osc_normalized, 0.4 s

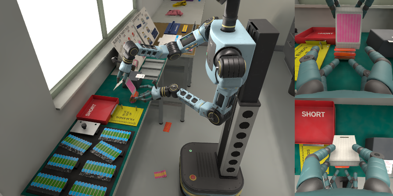R 605 -61 943, 32 -4 -95, -13 -99 0, 38, tips 18 -27 131, 19 27 131, -19 40 131, -19 -37 132. L 498 -35 855, 96 -13 -24, -13 -99 0, 107, tips 19 57 131, 19 -66 131, -19 -20 131, -19 20 131. Base. Camera 335 1083 1675, 9 -79 -60, -100 -8 -3

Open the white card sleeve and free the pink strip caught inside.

[-0.065, 0.010, 0.209, 0.000, 0.000, 0.000, 0.30, 0.000, 0.000, 0.000, 0.000, 0.000, 0.000, 0.000, 0.000, 0.000, 0.000, 0.000, 0.000, 0.000, 0.000, 0.000, 0.000, 0.000, 0.000, -0.92, 0.000, 0.000, 0.000, 0.000, 0.000, 0.000, 0.000, 0.000, 0.000, 0.000, 0.000, 0.000, 0.000, 0.000, 0.000]
